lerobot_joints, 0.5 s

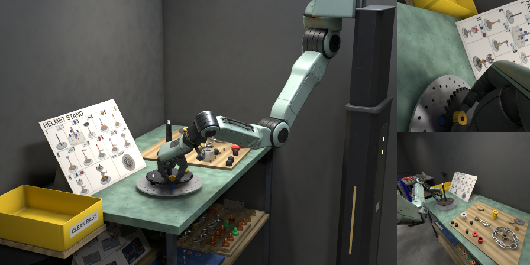R joints -72 36 77 -44 -96 28, 417 548 64, 20 -37 -91, 91 40 3, 9, tips 19 36 148, 21 75 150, 8 53 77, -13 50 69. Torso joints 627. Camera -607 2163 763, 48 -84 -27, -87 -49 0
{"j1.pos": -71.8, "j2.pos": 35.6, "j3.pos": 76.6, "j4.pos": -43.9, "j5.pos": -96.3, "j6.pos": 28.4, "grip.pos": 8, "thumb_x.pos": 18.9, "thumb_y.pos": 35.7, "thumb_z.pos": 148.3, "index_x.pos": 21.1, "index_y.pos": 74.9, "index_z.pos": 150.1, "middle_x.pos": 8.4, "middle_y.pos": 53.0, "middle_z.pos": 77.0, "ring_x.pos": -13.4, "ring_y.pos": 50.3, "ring_z.pos": 68.9, "t1.pos": 627.4}

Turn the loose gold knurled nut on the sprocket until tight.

{"j1.pos": -71.2, "j2.pos": 50.0, "j3.pos": 49.0, "j4.pos": -46.0, "j5.pos": -107.9, "j6.pos": 58.5, "grip.pos": 0, "thumb_x.pos": 20.8, "thumb_y.pos": 44.4, "thumb_z.pos": 146.1, "index_x.pos": 22.8, "index_y.pos": 65.0, "index_z.pos": 147.0, "middle_x.pos": 8.3, "middle_y.pos": 53.6, "middle_z.pos": 75.9, "ring_x.pos": -13.4, "ring_y.pos": 50.8, "ring_z.pos": 67.8, "t1.pos": 627.3}
